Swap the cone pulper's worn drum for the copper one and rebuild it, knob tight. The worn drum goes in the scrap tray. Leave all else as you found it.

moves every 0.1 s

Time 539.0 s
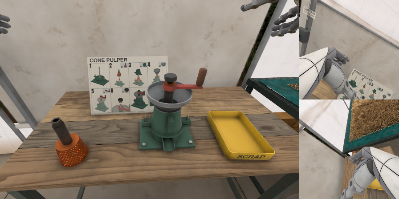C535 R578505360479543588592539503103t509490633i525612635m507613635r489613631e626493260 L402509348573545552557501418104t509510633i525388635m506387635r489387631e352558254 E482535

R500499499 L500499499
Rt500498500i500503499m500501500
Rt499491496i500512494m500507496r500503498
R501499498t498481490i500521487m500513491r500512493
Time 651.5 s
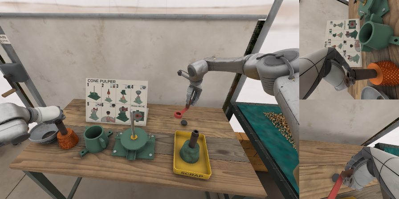C536 R558623414476593473561536571019t516533634i525568635m506568635r489563632e591538333 L380623374464580548420500440008t516466634i517431636m507453572r489456564e348567253 E491536

Rt499516495 L502495498t505460480m500500497r500499497
Rt499516495 L503488497t505460480m500500497r500499497
Rt498516495 L505475496500501500500t505460480m500499497
Rt498516495 L508460495t505460480r500499499
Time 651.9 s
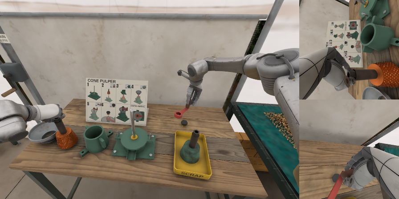C536 R559623413477593473561536571019t516533634i525568635m506568635r489563632e591538332 L381618372464580548420500441008t516466634i517431636m507452568r489454561e349564252 E491536

Rt498516495 L512449491501502500500t505460480r500499499
Rt498516495 L517450488501503500500t505460480
Rt498516495 L521456486500504500500t505460480
Rt498516495 L525463484499505500500t505460480
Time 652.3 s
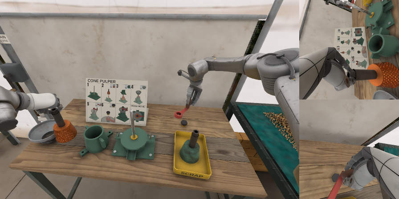C536 R559623413476593473561536571019t516533634i525568635m506568635r489563632e591538333 L387601369467580550417500444008t516466634i517431636m507452568r489454560e347554251 E491536

Rt498516495 L529463482500506500500t505460480
Rt498516495 L533463480500506500500t505460480
Rt498516495 L536463478500507500500t505460480
Rt498516495 L540463477500508500500t505460480e503483505
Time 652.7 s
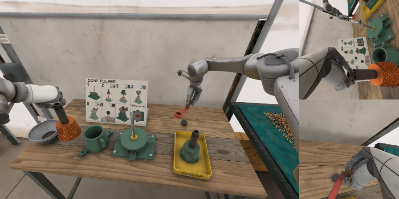C536 R559623413477593473561536571019t516533634i525568635m506568635r489563632e591538332 L399589362471580552413500451008t516466634i517431636m507452568r489454560e347547248 E491536

Rt498516495 L542462478500508500500t505460480e503484507
Rt498516495i499491497 L542461479500508500500t505460480e504486510
Rt498516495 L543460482500508500500t505460480e506488516
Rt498516495 L543460485500509500500t505460480e507489520
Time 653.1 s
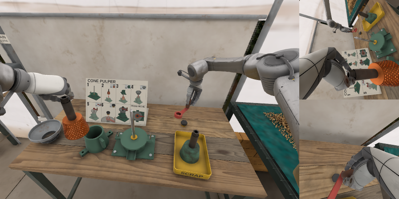C536 R559623414476593473561536571019t516533634i525568635m506568635r489563632e591538333 L418573354477580556407500463008t516466634i517431636m507452568r489454560e348540251 E491536

Rt498516495 L544459488500509499500t505460480e510487525
Rt498516495 L544460491500509499500t505460480e513487530
Rt498516495 L544459496500509500500t505460480
Rt498516495 L544459500500509500500t505460480
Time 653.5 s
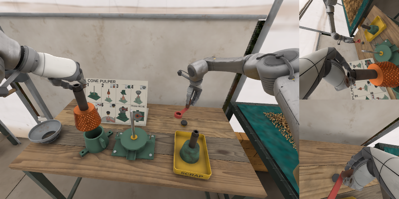C536 R558623414477593473561536571019t516533634i525568635m506568635r489563632e591538333 L436558352485580558403500475008t516466634i517431636m507452568r489454560e352535262 E491536

Rt498516495 L544460504500509500500t505460480
Rt498516495 L543461507500509500500t505460480
Rt498516495 L542464510501509499500t505460480
Rt498516495 L541467512501509499500t505460480
